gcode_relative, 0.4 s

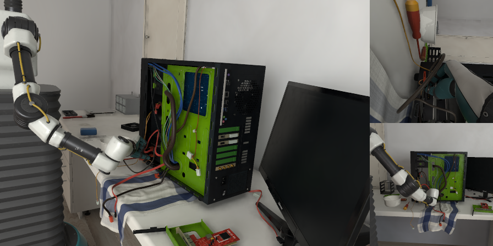R 440 -398 794, 83 9 -54, 6 96 26, 0, tips 14 38 126, 16 52 126, 6 45 63, -11 43 56, -22 42 51. Camera -17 -1414 1188, 52 83 -21, 85 -52 6

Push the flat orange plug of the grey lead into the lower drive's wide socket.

G91 G1 X1.4 Y3.3 Z0.6 A1.6 B-0.5 C-0.5 S0.0
